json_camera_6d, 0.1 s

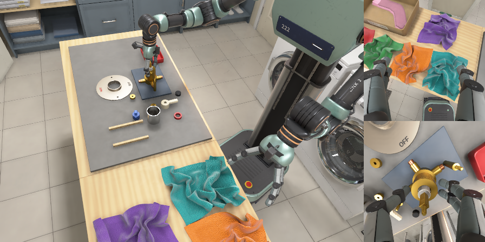R -153 -251 1257, -7 62 78, 22 -75 62, 56, tips 0 -37 145, 12 36 147, -12 36 146. L 193 164 727, -51 77 38, -62 -64 46, 126, tips 0 75 145, 12 -74 147, -12 -74 147. Base. Camera 933, 7 -62 -78
{"right": {"position": [-0.153, -0.251, 1.257], "rotation": [-0.973, -0.217, 0.085, 0.222, -0.751, 0.622], "gripper": 0.056, "thumb": [0.000, -0.037, 0.145], "index": [0.012, 0.036, 0.147], "middle": [-0.012, 0.036, 0.146]}, "left": {"position": [0.193, 0.164, 0.727], "rotation": [-0.597, 0.003, -0.802, -0.617, -0.640, 0.457], "gripper": 0.126, "thumb": [0.000, 0.075, 0.145], "index": [0.012, -0.074, 0.147], "middle": [-0.012, -0.074, 0.147]}, "base": [0.000, 0.000, 0.000]}

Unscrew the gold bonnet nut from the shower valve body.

{"right": {"position": [-0.152, -0.251, 1.257], "rotation": [-0.777, -0.523, 0.350, 0.626, -0.580, 0.521], "gripper": 0.057, "thumb": [0.000, -0.037, 0.145], "index": [0.012, 0.037, 0.147], "middle": [-0.012, 0.036, 0.147]}, "left": {"position": [0.193, 0.164, 0.727], "rotation": [-0.598, 0.003, -0.802, -0.617, -0.640, 0.457], "gripper": 0.126, "thumb": [0.000, 0.075, 0.145], "index": [0.012, -0.074, 0.147], "middle": [-0.012, -0.074, 0.147]}, "base": [0.000, 0.000, 0.000]}
